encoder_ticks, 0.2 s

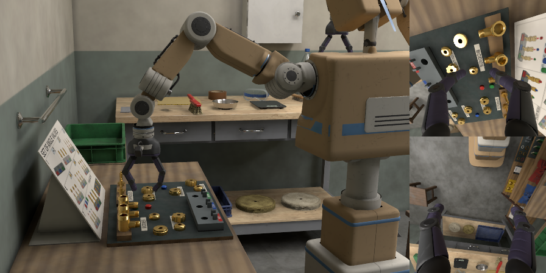R joints 156 -13 -146 64 -62 86 63, 393 -113 453, 0 0 -100, 0 100 0, 126, tips 0 -74 146, 0 74 147. L joints -22 128 -86 93 23 31 -5, 52 700 132, 0 0 -100, 34 94 0, 45, tips 0 31 146, 0 -30 147. Torso joints 516. Base. Camera -1324 960 609, 93 -30 -23, -30 -95 1
3820,1902,384,2778,1339,3021,2770,126,0,-74,146,0,74,147,1801,3500,1068,3111,2311,2402,1991,45,0,31,146,0,-30,147,516,0,0,2048

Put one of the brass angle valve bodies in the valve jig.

3820,1901,383,2778,1339,3021,2769,126,0,-74,146,0,74,147,1859,3399,1011,2967,2311,2452,2042,45,0,31,146,0,-30,147,516,0,0,2048
